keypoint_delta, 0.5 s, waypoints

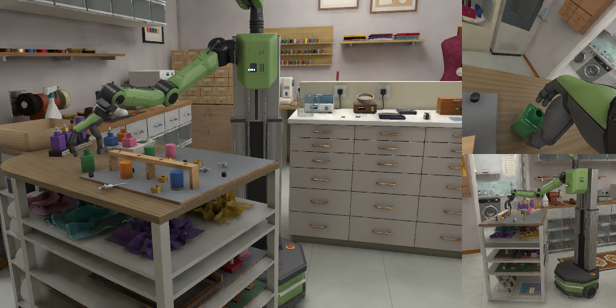R -515 311 1353, -1 100 1, -95 -1 -32, 62, tips 15 8 124, 24 85 126, 6 85 125, -10 40 66. Base. Camera 1260, 0 24 97, 100 2 0

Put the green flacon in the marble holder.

R500518500505500499496501496t500500500i500501500m500500500r500500500 B500500500
